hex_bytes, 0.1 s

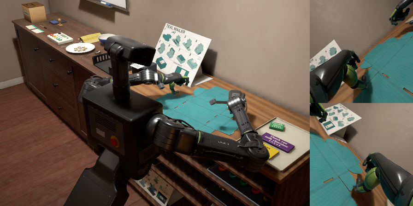R 380 820 1396, 15 85 50, 19 -52 83, 27, tips 16 17 109, 16 76 108, 6 44 75, -10 40 66, -21 39 60. L 147 821 1572, 52 82 22, -76 57 -31, 30, tips 16 -16 110, 16 -78 111, 6 -44 74, -10 -40 66, -21 -39 60. Base. Camera 878, 0 50 87, 100 1 0

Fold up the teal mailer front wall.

88180481C851858733D5D80C8318018137D38018008008008008008008008008008F78987B480F836861B617F286180B7F97C27DD7F380081A7F380081A80080080D800800800
